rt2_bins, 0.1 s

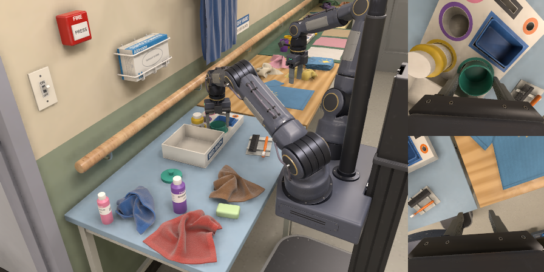R 314 -410 222, 0 0 -100, -17 -99 0, 58. L 552 -115 66, 0 0 -100, -80 -60 0, 75. Base. Camera -179 1089 830, 48 -72 -50, -84 -54 -4

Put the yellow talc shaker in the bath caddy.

0 128 128 128 128 128 128 121 129 128 126 128 128 128 87 128 128 128
